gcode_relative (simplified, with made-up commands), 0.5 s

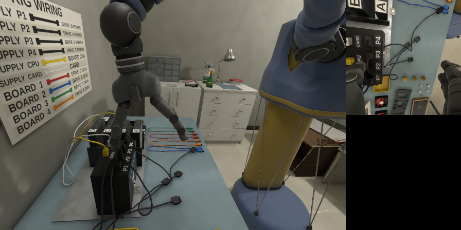R 432 -926 1002, -1 21 -98, -7 97 21, 152, tips 0 -92 177, 15 91 178, -15 90 178. Base. Camera 787 -902 1231, -91 9 -41, 7 100 7

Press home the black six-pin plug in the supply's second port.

G91 G1 X1.3 Y4.6 Z-4.7 A-0.6 B0.1 C0.0 S152.3
